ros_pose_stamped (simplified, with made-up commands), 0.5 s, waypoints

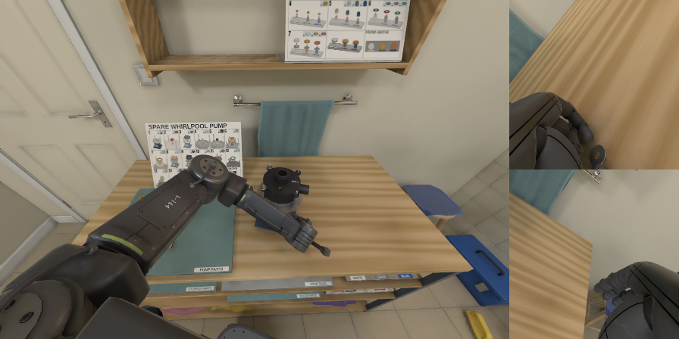R 418 -385 382, 0 0 -100, 100 0 0, 81, tips 13 -10 103, 18 89 104, 3 90 105, -11 90 102, -24 88 86. L 478 -49 -2, 0 0 -100, -99 13 0, 15, tips 14 -20 90, 14 -58 91, 5 -36 62, -8 -34 56, -18 -33 50. Base. Head 18 42. Camera 132 24 612, 71 23 -67, 31 -95 0
right_pose: {position: {x: 0.4185, y: -0.3850, z: 0.3824}, orientation: {x: -0.707, y: -0.707, z: 0.000, w: 0.001}}
right_gripper: {position: 0.0806}
right_thumb: {thumb_x: 0.0125, thumb_y: -0.0104, thumb_z: 0.1033}
right_index: {index_x: 0.0178, index_y: 0.0890, index_z: 0.1043}
right_middle: {middle_x: 0.0033, middle_y: 0.0896, middle_z: 0.1053}
right_ring: {ring_x: -0.0105, ring_y: 0.0899, ring_z: 0.1022}
right_little: {little_x: -0.0237, little_y: 0.0878, little_z: 0.0858}
left_pose: {position: {x: 0.4777, y: -0.0494, z: -0.0023}, orientation: {x: -0.661, y: 0.751, z: 0.000, w: 0.000}}
left_gripper: {position: 0.0147}
left_thumb: {thumb_x: 0.0138, thumb_y: -0.0200, thumb_z: 0.0902}
left_index: {index_x: 0.0142, index_y: -0.0583, index_z: 0.0913}
left_middle: {middle_x: 0.0053, middle_y: -0.0364, middle_z: 0.0623}
left_ring: {ring_x: -0.0081, ring_y: -0.0341, ring_z: 0.0556}
left_little: {little_x: -0.0178, little_y: -0.0329, little_z: 0.0502}
base: {forward: 0.0000, left: 0.0000, turn_left: 0.000}
head: {pan: 0.313, tilt: 0.731}

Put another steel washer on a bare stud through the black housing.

right_pose: {position: {x: 0.4185, y: -0.3851, z: 0.3824}, orientation: {x: -0.707, y: -0.707, z: 0.000, w: 0.001}}
left_pose: {position: {x: 0.4776, y: -0.0496, z: -0.0030}, orientation: {x: -0.661, y: 0.751, z: 0.001, w: 0.000}}
left_gripper: {position: 0.0059}
left_thumb: {thumb_x: 0.0148, thumb_y: -0.0250, thumb_z: 0.0902}
left_index: {index_x: 0.0149, index_y: -0.0506, index_z: 0.0911}
left_middle: {middle_x: 0.0053, middle_y: -0.0369, middle_z: 0.0621}
left_ring: {ring_x: -0.0081, ring_y: -0.0341, ring_z: 0.0557}
left_little: {little_x: -0.0176, little_y: -0.0326, little_z: 0.0501}
